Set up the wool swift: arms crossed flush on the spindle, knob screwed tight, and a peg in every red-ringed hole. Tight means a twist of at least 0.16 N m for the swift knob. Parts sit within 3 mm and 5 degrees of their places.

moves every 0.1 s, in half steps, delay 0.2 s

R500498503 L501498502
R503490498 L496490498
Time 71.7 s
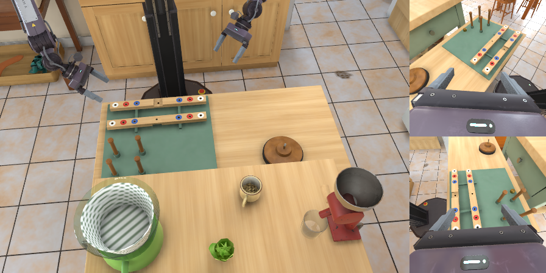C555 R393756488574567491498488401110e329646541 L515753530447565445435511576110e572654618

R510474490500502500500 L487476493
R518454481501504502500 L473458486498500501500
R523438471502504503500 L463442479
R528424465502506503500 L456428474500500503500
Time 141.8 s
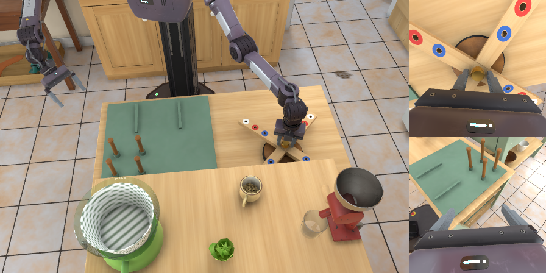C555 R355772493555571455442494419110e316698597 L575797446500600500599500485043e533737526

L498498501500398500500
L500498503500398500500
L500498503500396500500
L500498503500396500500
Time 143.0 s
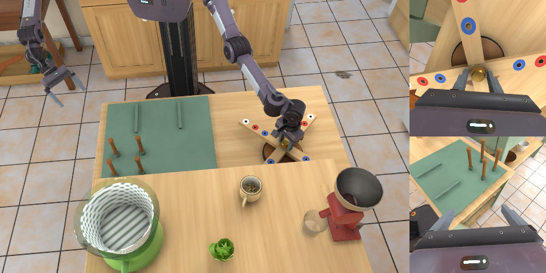C555 R355772493555571455442494419110e316698597 L575798446500600500437500577043e527732518

L500496503500398500500
L500496503500398500500
L498498504500396500500e503482495
L498498504500396500500e498502501
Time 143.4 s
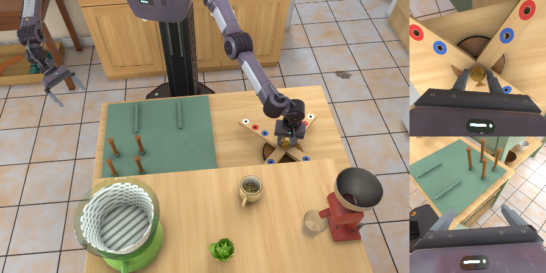C555 R355772493555571455442494419110e316698597 L575797446500600500400500509043e527723514

L500498503502402499500
L500498503500424500500e502488496
L500498503499452498500
L497502505500478500500e498506501
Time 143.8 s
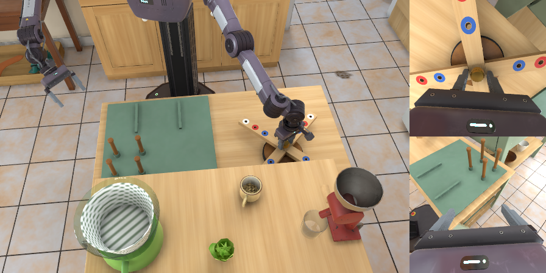C555 R355772493555571455442494419110e316698597 L575797446500600501422500438043e528720513

L498498504500494500500
hold
L500496503500500500460
L498498504500500500460
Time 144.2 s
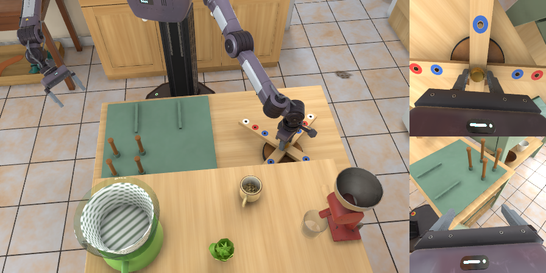C555 R355772493555571455442494419110e316698597 L575798446500600500432500426043e528721513

L498498504500500500460
hold
L500496503500502500467
hold
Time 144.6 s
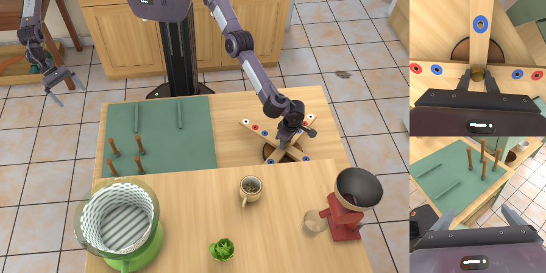C555 R355772493555571455442494419110e316698597 L575798447500600501433501426030e528720513

hold
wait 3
L498496501497516500500
L498496501498536501500
L498496501498564501500
